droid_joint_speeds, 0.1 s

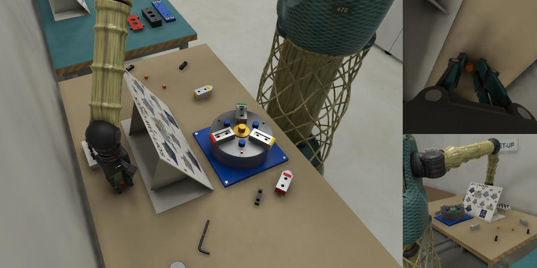R joints 108 43 21 76 128 42 -50, 794 -554 20, 0 0 -100, 84 -55 0, 29. Torso joints 803. Base. Camera 1194 -179 832, -62 -18 -76, -28 96 1

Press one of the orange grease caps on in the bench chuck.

[0.00, 0.00, 0.01, 0.00, 0.01, 0.01, 0.00, 1.00, 0.000, 0.000, 0.000, 0.00]
